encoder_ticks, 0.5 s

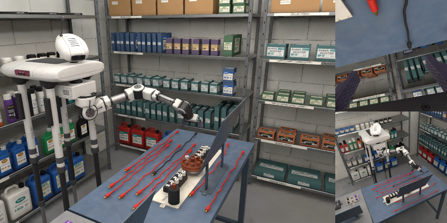R joints -63 103 104 76 -65 -88 78, 795 418 153, 2 67 -74, -100 5 1, 108. Torso joints 677. Base. Camera 1472 -1234 835, -45 84 -31, 88 47 -1
1336,3223,3232,2910,1310,1048,2938,108,677,0,0,2048

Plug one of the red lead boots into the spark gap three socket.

1376,3162,3294,2925,1377,1067,2845,32,676,0,0,2048
